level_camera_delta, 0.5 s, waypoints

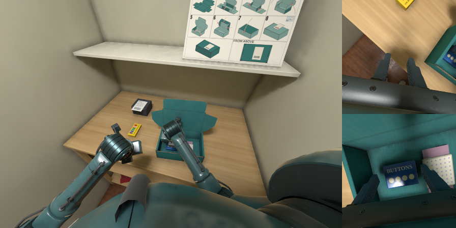R 12 559 366, 4 94 33, 99 0 -14, 87. L -178 472 257, -13 90 42, 96 1 27, 34. Base. Head -14 43. Camera 607, 0 68 73, 100 0 0

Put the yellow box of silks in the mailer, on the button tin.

R501432500 L500500500501500500500
